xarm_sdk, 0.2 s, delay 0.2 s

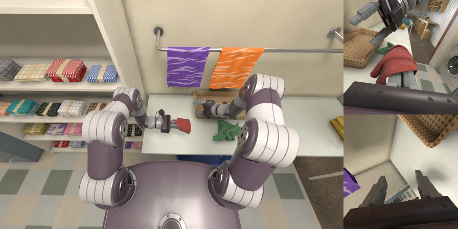R 501 -157 186, 54 59 -60, -46 -39 -80, 65. L 391 -61 167, -1 -98 -17, -100 0 3, 7. Base. Head 0 57. Camera 13 -1 875, 54 0 -84, 0 -100 0
right.set_servo_cartesian([501.4, -157.2, 185.6, -126.9, 3.5, -44.6])
right.set_gripper_position(587)
left.set_servo_cartesian([391.0, -60.9, 166.6, 168.8, -79.8, -79.0])
left.set_gripper_position(63)
base.move(0.0, 0.0, 0.0)
head.move(0.1, 57.4)

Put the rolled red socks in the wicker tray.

right.set_servo_cartesian([493.7, -164.0, 199.7, -132.4, 2.6, -61.1])
right.set_gripper_position(655)
left.set_servo_cartesian([391.2, -60.8, 166.6, 168.8, -79.8, -79.0])
left.set_gripper_position(0)
